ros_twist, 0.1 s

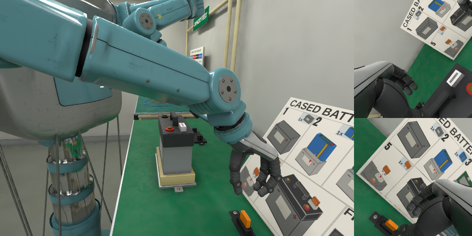R 589 -62 108, -2 -1 -100, 86 50 -2, 29, tips 15 24 125, 21 69 126, 4 69 125. L 357 119 250, -13 25 -96, -88 -47 -1, 43, tips 15 -18 124, 21 -76 125, 4 -76 126. Base. Camera 561 -426 345, -33 90 -27, 94 35 2

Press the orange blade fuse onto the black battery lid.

right_twist: {linear: {x: 0.005, y: 0.006, z: -0.116}, angular: {x: 0.00, y: 0.00, z: 0.00}}
right_gripper: {position: 0.023}
right_thumb: {thumb_x: 0.000, thumb_y: 0.023, thumb_z: -0.010}
right_index: {index_x: 0.000, index_y: -0.035, index_z: -0.010}
right_middle: {middle_x: 0.000, middle_y: -0.021, middle_z: -0.010}
left_twist: {linear: {x: 0.118, y: 0.091, z: 0.154}, angular: {x: -0.27, y: -0.12, z: -0.01}}
left_gripper: {position: 0.044}
left_thumb: {thumb_x: 0.000, thumb_y: 0.000, thumb_z: 0.000}
left_index: {index_x: 0.000, index_y: 0.000, index_z: 0.000}
left_middle: {middle_x: 0.000, middle_y: 0.000, middle_z: 0.000}
cmd_vel: {linear: {x: 0.000, y: 0.000}, angular: {z: 0.00}}
